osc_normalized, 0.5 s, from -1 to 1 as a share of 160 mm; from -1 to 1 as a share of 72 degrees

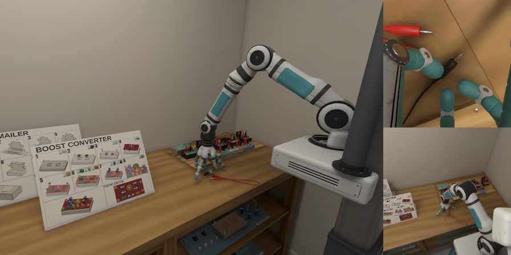R 557 159 25, -2 0 -100, 100 8 -2, 25, tips 0 -20 132, 110 -35 132, 12 17 133, -12 17 133, -109 -35 133. Base. Camera -201 865 570, 76 -59 -28, -61 -79 4

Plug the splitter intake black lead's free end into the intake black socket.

[-0.001, 0.001, -0.147, 0.000, 0.000, 0.000, 0.68, 0.000, 0.000, 0.000, 0.000, 0.000, 0.000, 0.000, 0.000, 0.000, 0.000, 0.000, 0.000, 0.000, 0.000, 0.000, 0.000, 0.000, 0.000]
